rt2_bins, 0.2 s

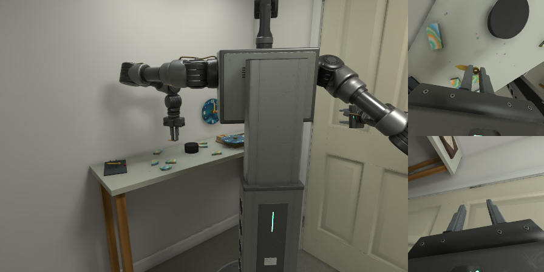R 311 -479 234, 97 16 -17, 17 3 98, 48. L 412 399 110, 0 1 -100, -38 -93 -1, 15. Base. Camera -994 247 504, 96 -1 -26, -1 -100 -2

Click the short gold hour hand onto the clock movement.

0 128 128 128 128 128 128 144 145 94 128 128 129 75 227 128 128 128
